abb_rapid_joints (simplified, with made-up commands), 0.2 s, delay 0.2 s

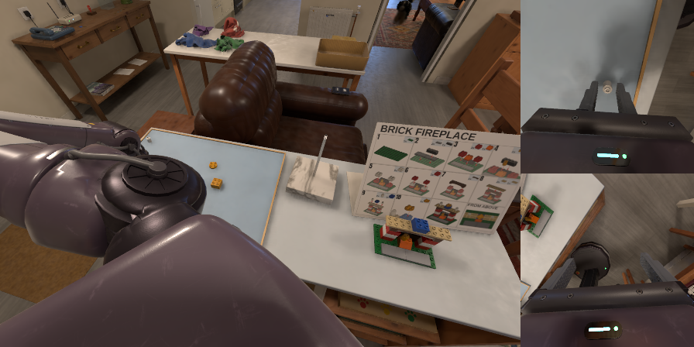R joints -23 141 33 101 -77 42 138, 471 -302 352, 3 -2 -100, -10 -100 1, 110. L joints 65 139 -113 118 -46 0 12, 52 541 30, 0 0 -100, -79 -61 0, 30. Torso joints 768. Base. Head 54 50. Camera 98 64 634, 37 51 -77, 81 -59 0
T_ROB_R: MoveAbsJ [-23.2,141.1,33.4,100.9,-76.8,42.5,137.8], v10, fine, tool0;
T_ROB_R: g_MoveTo 110.0;
T_ROB_L: MoveAbsJ [65.4,139.2,-113.5,117.8,-46.4,-0.2,12.3], v10, fine, tool0;
T_ROB_L: g_MoveTo 30.5;
Set_torso [767.8];
Set_base [0.0,0.0,0.0];
Set_head [53.9,50.5];

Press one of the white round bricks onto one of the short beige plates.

T_ROB_L: MoveAbsJ [65.5,138.7,-114.1,117.5,-46.0,-0.5,12.4], v20, fine, tool0;
T_ROB_L: g_MoveTo 0.5;
Set_head [53.9,50.4];
